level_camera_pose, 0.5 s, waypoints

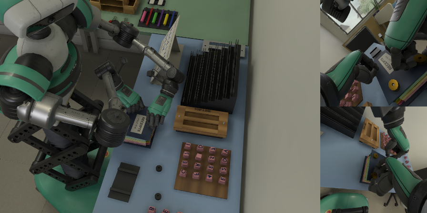R -113 1122 859, -1 100 1, 88 2 -48, 9, tips 16 29 105, 19 62 106, 6 43 69, -10 40 62, -21 40 56. L -32 1107 763, -17 94 -30, 48 35 81, 0, tips 13 -43 118, 24 -49 125, 3 -47 123, -10 -42 60, -21 -40 54. Base. Camera 1184, 0 79 61, 100 0 0
R472780465499600501588502452009t500500500i500500500m500500500r500500500l500500500 L492777441483594470548535581000t500500500i500500500m500500500r500500500l500500500 B500500500

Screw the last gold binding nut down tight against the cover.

R473781465498600501595502531013t501498500i499502500l501500500 L492779441483594471548534581000t496502501i501501500m499495503r500500499l500499500
